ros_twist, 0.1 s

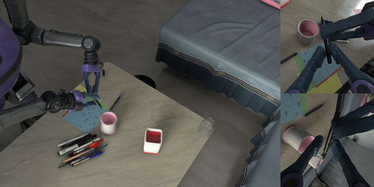R 417 253 168, 30 79 -54, 17 51 84, 21. L 382 280 174, 49 -57 -66, -26 -82 52, 8. Camera 945 -284 1194, -30 53 -79, 81 58 8

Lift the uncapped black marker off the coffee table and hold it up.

right_twist: {linear: {x: 0.000, y: 0.000, z: 0.000}, angular: {x: 0.00, y: 0.00, z: 0.00}}
right_gripper: {position: 0.000}
left_twist: {linear: {x: 0.000, y: 0.000, z: 0.000}, angular: {x: 0.00, y: 0.00, z: 0.00}}
left_gripper: {position: 0.000}
